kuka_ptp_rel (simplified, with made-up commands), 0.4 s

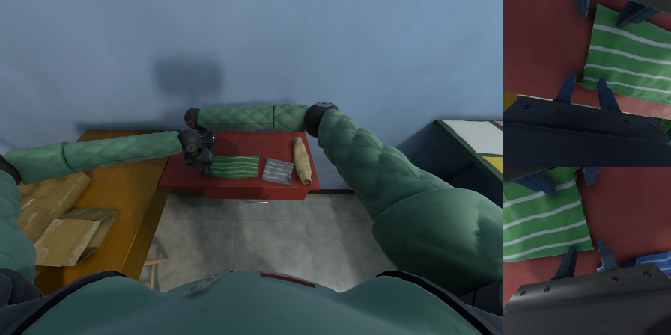R joints 76 3 -96 79 81 -84 -104, 725 231 790, -8 -6 -99, -3 100 -5, 40. L joints 65 56 -88 121 64 -77 69, 626 227 790, 8 -5 -100, 3 -100 5, 40. Torso joints 683. Base. Head 0 52. Camera 140 5 1435, 61 0 -79, 0 -100 0

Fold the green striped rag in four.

R: PTP_REL {A1 -0.69, A2 -0.19, A3 -0.54, A4 -0.55, A5 -0.53, A6 0.67, A7 -0.40}
L: PTP_REL {A1 -0.84, A2 -0.38, A3 -0.34, A4 -0.60, A5 -1.07, A6 0.63, A7 0.52}
